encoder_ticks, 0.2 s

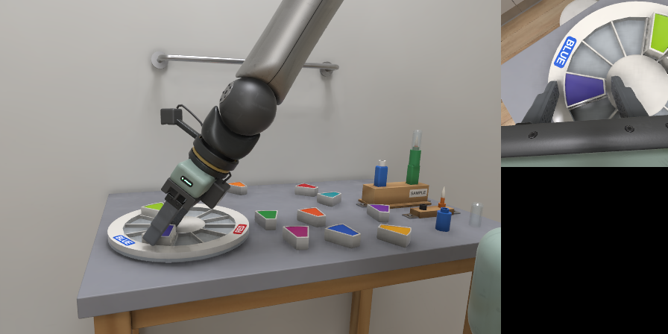R joints -18 49 31 113 34 -13 117, 446 423 818, 28 49 -82, 87 -50 0, 64. Torso joints 521. Camera -70 452 1009, 94 -30 -19, -30 -95 2
1847,2604,2395,3339,2436,1904,3375,64,521

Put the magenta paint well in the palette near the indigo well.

1848,2578,2392,3348,2445,1921,3372,64,521
